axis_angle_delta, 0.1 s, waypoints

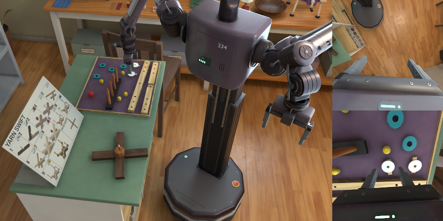R -31 -572 881, 0 0 -100, -89 -46 0, 57. L 330 359 1291, 0 0 -100, 0 100 0, 110. Base. Camera 1098 418 2084, -58 -38 -72, -56 83 1

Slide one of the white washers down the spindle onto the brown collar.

right position: -0.2 0.0 -2.2; rotation: -0.74 -0.39 -0.56 0.1
left position: 0.0 0.1 0.0
base: 0.0 0.0 0.0
